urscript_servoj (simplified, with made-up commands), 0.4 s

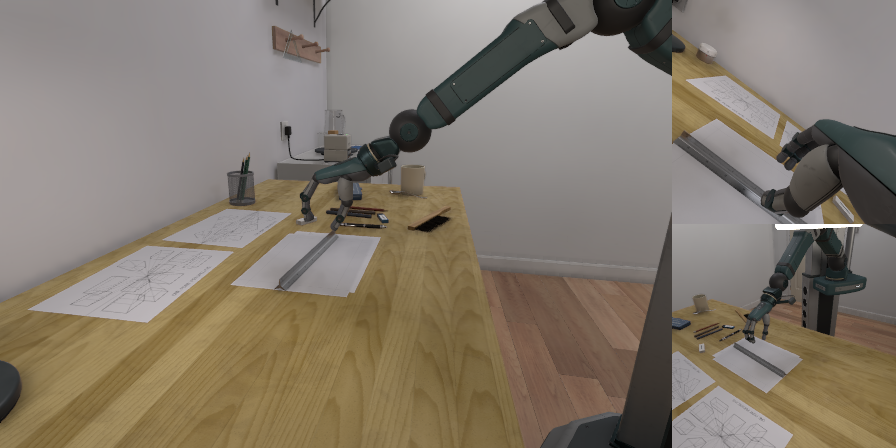R joints 58 48 81 -1 8, 463 -620 87, 20 -17 -96, 42 -88 24, 40, tips 15 19 125, 21 74 125, 4 75 126. Torso joints 525. Camera 989 -61 309, -68 -67 -29, -70 71 -1
servoj([1.0204, 0.8463, 1.4130, -0.0149, 0.1310])
rq_move(148)
set_thumb([0.015, 0.019, 0.125])
set_index([0.021, 0.074, 0.125])
set_middle([0.004, 0.075, 0.126])
set_torso([0.525])

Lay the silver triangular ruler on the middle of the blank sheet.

servoj([1.0225, 0.6813, 1.5949, -0.0276, 0.1294])
rq_move(102)
set_thumb([0.015, 0.009, 0.125])
set_index([0.021, 0.084, 0.125])
set_middle([0.004, 0.084, 0.126])
